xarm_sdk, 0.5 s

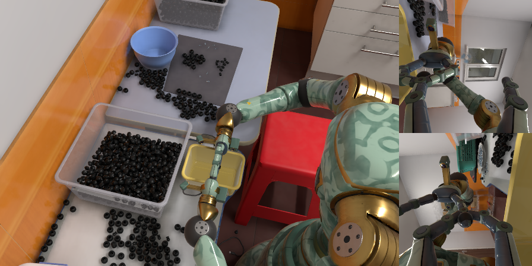R 337 -37 837, 0 100 0, 0 0 -100, 2, tips 0 -7 90, 0 6 91. L 336 -38 884, -1 -99 13, 0 13 99, 83, tips 0 50 96, 0 -48 98. Camera 290 451 1604, 11 -60 -79, -97 -22 3
right.set_servo_cartesian([336.7, -36.6, 836.6, -90.1, -0.1, 0.1])
right.set_gripper_position(24)
right.move_thumb(0.0, -7.3, 90.0)
right.move_index(0.0, 5.9, 90.6)
left.set_servo_cartesian([336.4, -38.1, 883.7, 82.4, -0.1, -0.4])
left.set_gripper_position(850)
left.move_thumb(0.0, 49.6, 96.2)
left.move_index(0.0, -47.7, 97.6)

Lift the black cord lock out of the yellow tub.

right.set_servo_cartesian([336.4, -37.1, 837.3, -89.9, -0.1, 0.2])
right.set_gripper_position(0)
right.move_thumb(0.0, 16.2, 57.5)
right.move_index(0.0, -22.0, 45.2)
left.set_servo_cartesian([335.5, -36.5, 883.7, 82.0, 0.0, -0.5])
left.move_thumb(0.0, 49.4, 96.1)
left.move_index(0.0, -55.9, 93.3)
